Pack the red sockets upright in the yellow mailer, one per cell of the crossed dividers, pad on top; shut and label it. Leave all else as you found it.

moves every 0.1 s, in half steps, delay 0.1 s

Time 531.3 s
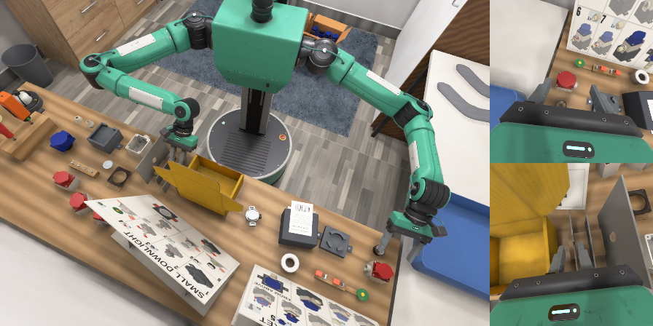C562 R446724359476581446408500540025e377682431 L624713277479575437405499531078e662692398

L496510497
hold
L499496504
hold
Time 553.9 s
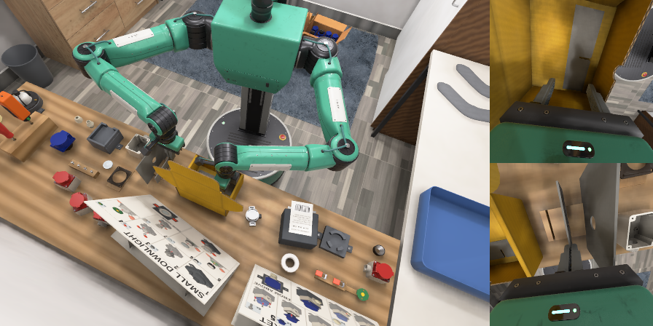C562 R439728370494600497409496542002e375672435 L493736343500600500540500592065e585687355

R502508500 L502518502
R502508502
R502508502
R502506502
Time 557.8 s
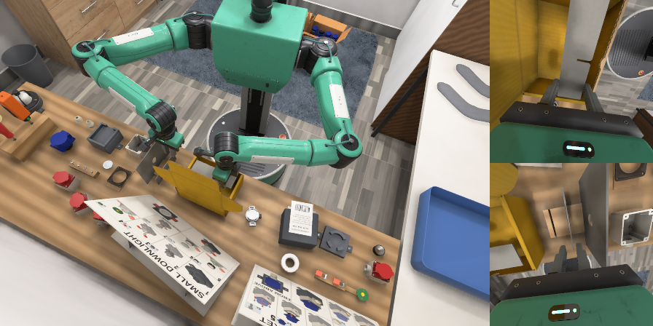C562 R440722370494600497409496542020e375670435 L494721344499600500540501592049e585680354

L504476521525482509500
L504484523528480511500
L503486525528478511500
L503488525528478511500
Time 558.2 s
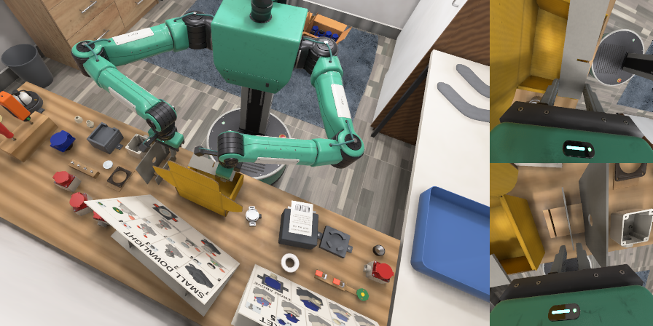C562 R440722370494600497409496542020e375670435 L494715348492598517529486595049e587682354

L503488525528480511500
L503488525528480511500
L503488525528480511500
L505490525529480510500
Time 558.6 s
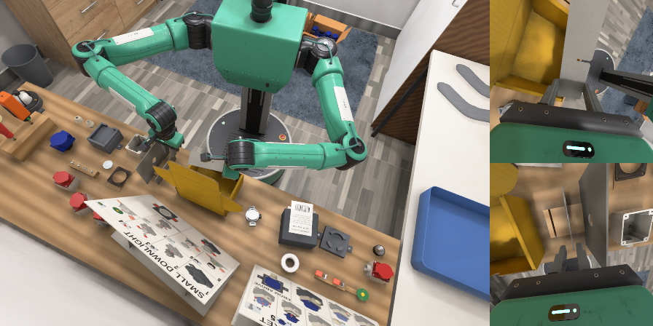C562 R440722370494600497409496542020e375670435 L494712353480592535515468594049e592687355

L503490525528478511500
L503490527528478511500
L503488525530480512500
L503488525528480511500
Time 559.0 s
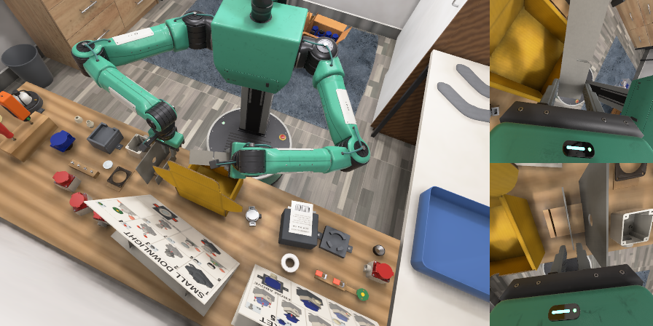C562 R440722370494600497409496542020e375670435 L495710358466580549504449586049e598694357

L503490525528478511500
L503490525528478511500
L503488525528480511500
R502494502 L503488525528480511500
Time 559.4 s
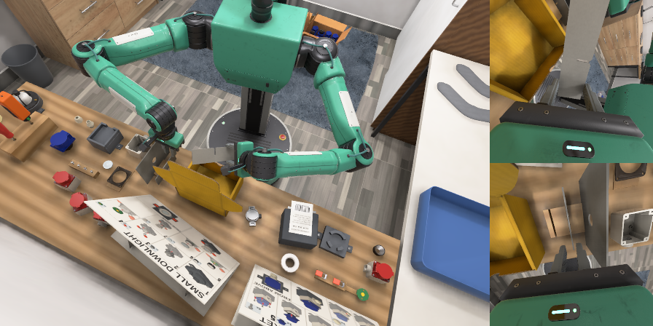C562 R440722370494600497409496542020e375670435 L495708363450565558496432573049e606701360

R502470502 L504490523529480510500
R504444501498500502500 L502492521528480511500
R517434497496500501500 L499492516528478511500
R536436493491500502500 L498494512528478511500
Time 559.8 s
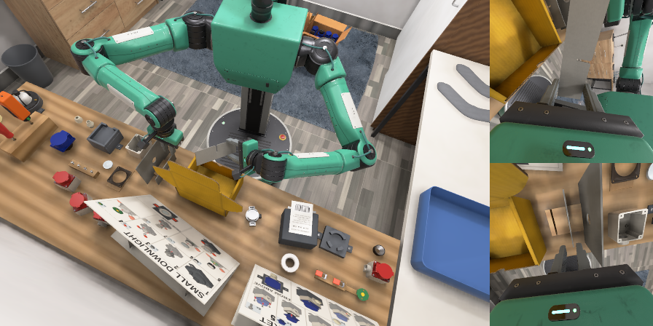C562 R440716370494600496409496542020e375668434 L495706368437548561492418556049e613709365

R564446486487500506500 L497496507528480511500
R587452480482498507504 L495500505528480511500
R598456476478498506500e559460436 L495498505528478511500
R598458476478498506500 L495498505528478511500
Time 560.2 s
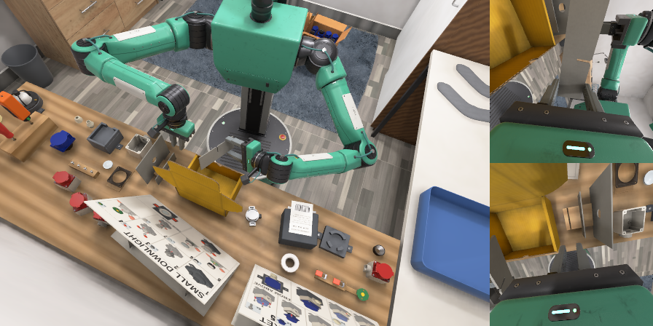C562 R453704367490599487409497541024e382661426 L494706370424529558492407535049e619717370

R597458480478498506500 L493498507528480511500
R596456478478500506500 L493498505528480511500
R596456478478500506500 L493498505528478511500
R589460480480498506500 L495498503524480511500
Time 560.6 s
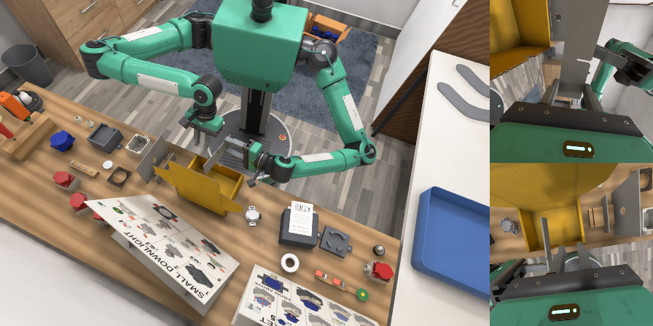C562 R475695362486595471409499541024e397652413 L492706370413510549496401513049e623724377

R555474490487498504500 L497498504515488507500
R517490497 L497500504506496501500
hold
hold
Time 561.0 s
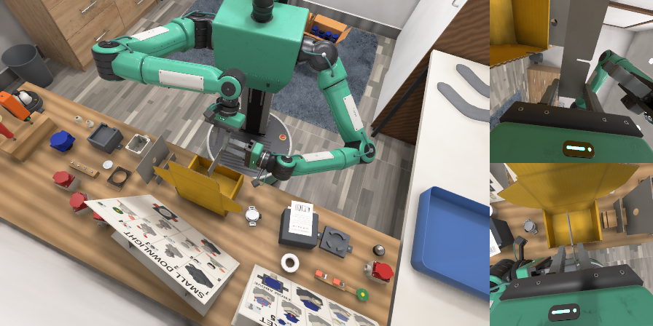C562 R487689359483591463409500541024e408647407 L492706371409500541500400500049e625729381

hold
hold
hold
L499498504
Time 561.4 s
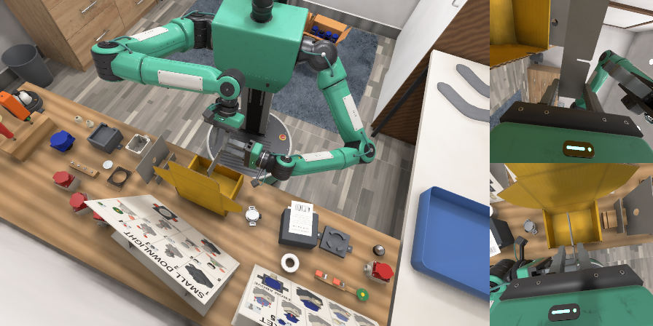C562 R487690359483591463409500541024e408647407 L492706371409500541500400500049e625729381

hold
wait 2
R496516497498500498500
R493532493497500493500
R490536490 L498498502
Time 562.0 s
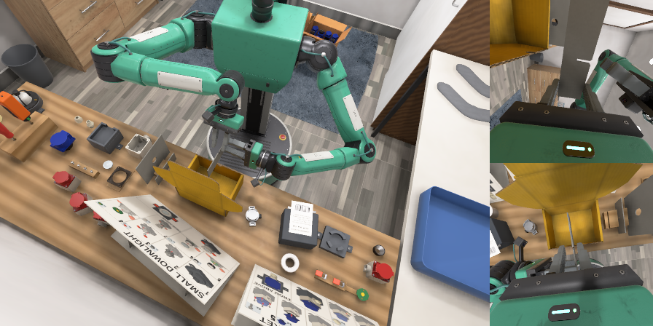C562 R487692359485591462409502540024e407648407 L492706371409500541500400500049e625729381

R492532488
R496530489498500500500
R496528491
R497516495
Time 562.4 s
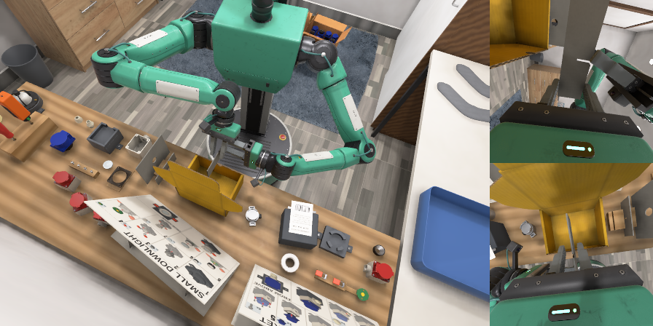C562 R485700356486591461409504541024e405653406 L492706371409500541500400500049e625728381

R498504500
hold
R499498504500500500476
hold
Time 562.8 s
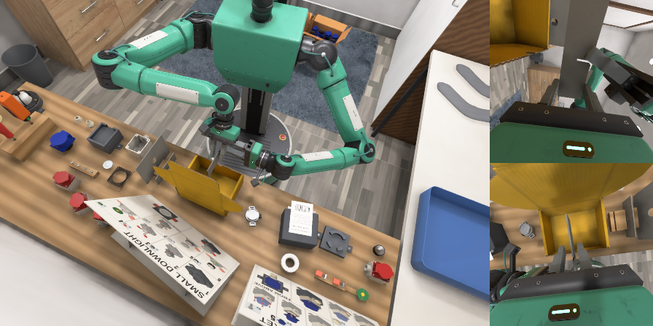C562 R485701355486591461409504541021e405655406 L492706371409500541500400500049e625728381

hold
hold
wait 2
L500498502500498502515
hold
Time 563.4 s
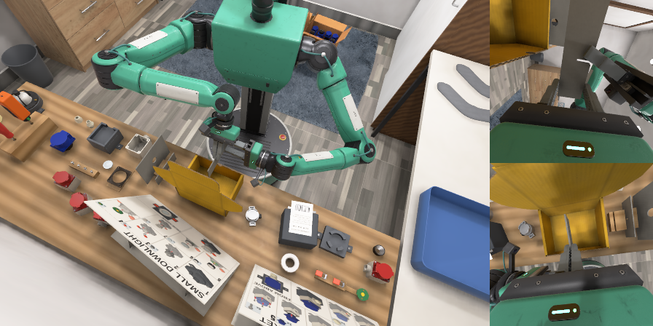C562 R485701355486591461409503540002e405655406 L492706371409501541500400501049e625728381

L500498502500500500500
hold
hold
hold
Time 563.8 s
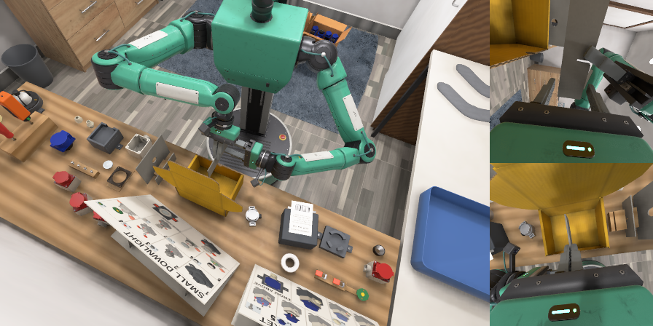C562 R485701355486591461409504541002e405655406 L492706371409500541500400501064e625728381

L511498498
L533500488
L546498480498500500500
L549496477494500499500
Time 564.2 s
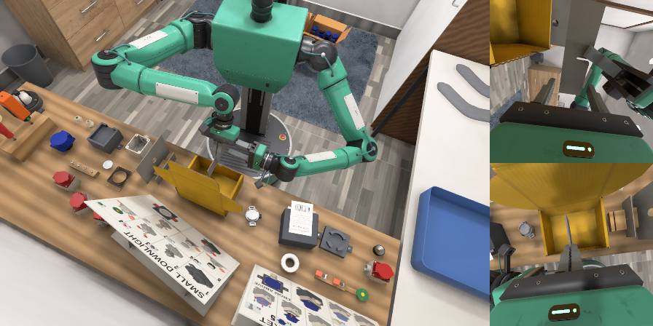C562 R485701355486591461409504541002e405655406 L496706369409500541500400501064e628728382

R500498500500492500500 L541496477487498495500
R500498498500478500500 L533494478476496489500
R500498498500468500500e484504511 L526492479468496486500
R499500496500466500500 L526492479466496485500
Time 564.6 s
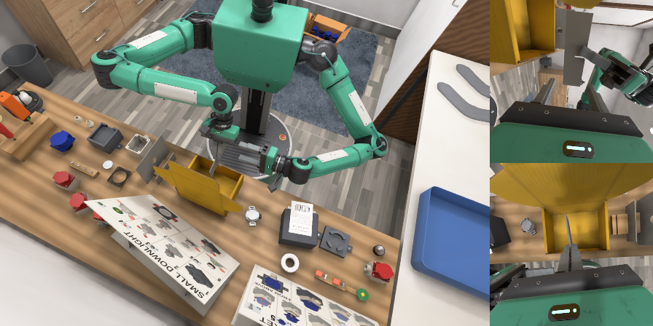C562 R485701354490591460405503530002e404655407 L505705363408511538494401514064e635723384

R501498496500464500500 L527492477466494485500
R501498496500464500500 L527492477466494485500
R501498496500464500500 L527492477466494485500
R501498494498464500500 L529490475466496485500
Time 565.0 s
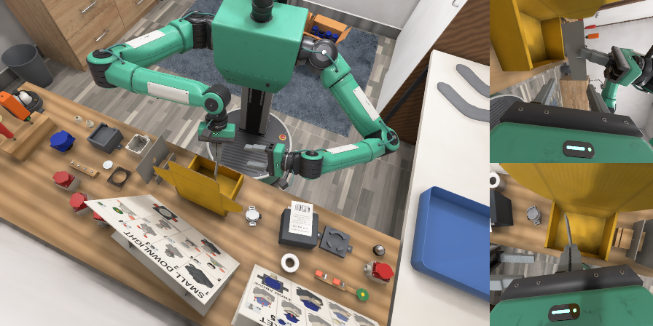C562 R486701353501591459400503504002e400657409 L511704358409530529482409538064e640713382

R499498494498466500500 L529490475468496486503
R499500494500466500500 L527490475468494486500
R499500494500464500500 L527490475466494485500
R499498494500464500500 L527490475466494485500
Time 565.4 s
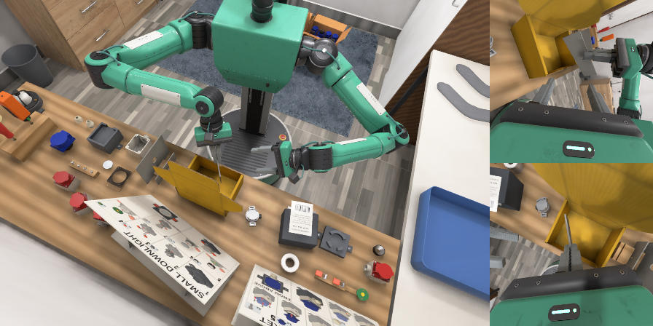C562 R486701351512591460403502477002e396660412 L518702352412546516471424558067e645705382

R499498494500466500500 L527488475466496485500
R500502492500466500500 L530488473466496485500
R498504491500464500500 L530488473466494485500
R496502491500464500500 L529488475466494485500
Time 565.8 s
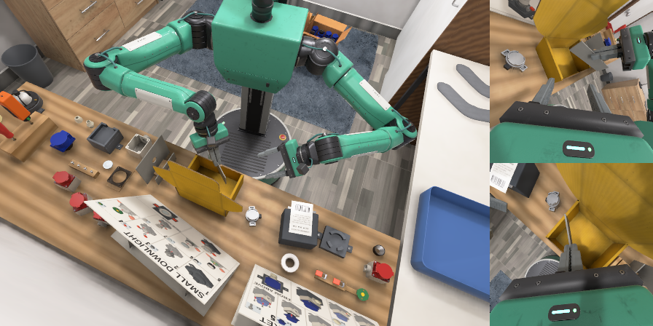C562 R486701349521591464413502452002e394663413 L525700345418557500461445574067e648699383

R496502491500466500500 L529488475466494485503
R496504489500466502500e498512500 L530488473466494485500
R494508489500464502500e500512498 L528486473466496485500
R494510487500464500500e500514498 L528486473466496485500
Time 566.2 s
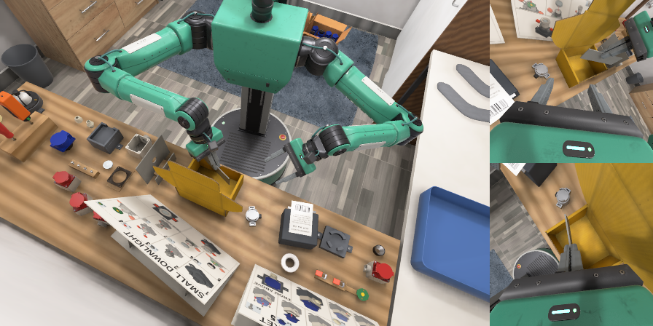C562 R485702346529591471429500430002e393667413 L531698339425564481453470583070e652694386

R492510486500466500500e505520493 L530486473468494486500
R492512486500466500500e503524494 L530484473468494486500
R492518488500468500500 L522486480474496489500
R494530491500474500500 L509494494
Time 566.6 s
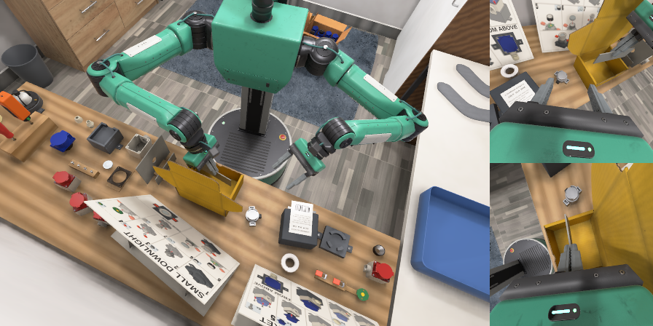C562 R484705343536591480449500414002e393670412 L538695333433564462448496586070e655690388

R495526493498482500500 L502496500496500499500
R496512497
hold
R499498504
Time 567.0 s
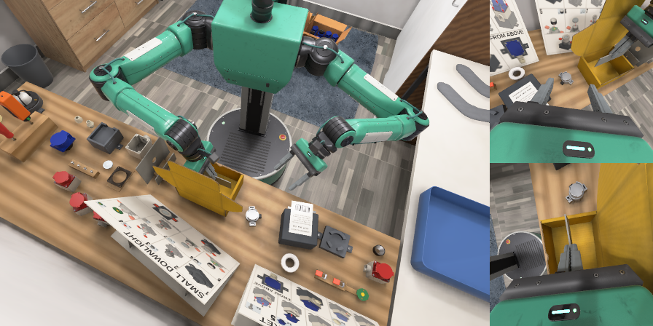C562 R483710341538591483459500409002e394674412 L539694332434564460448500585070e655690388

hold
hold
hold
R498498502 L496500501
hold
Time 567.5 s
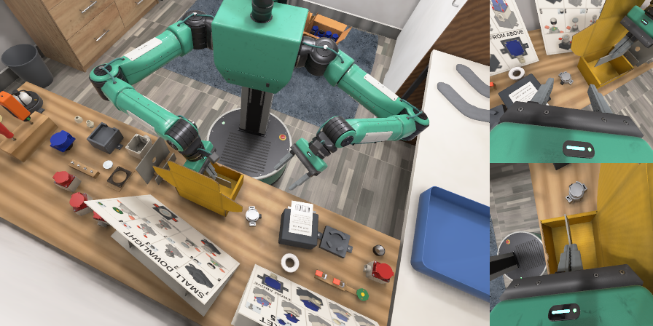C562 R483710341537591483459500409002e394674412 L539694332434564460448500585070e655690388

L497498504
hold
hold
R499526504
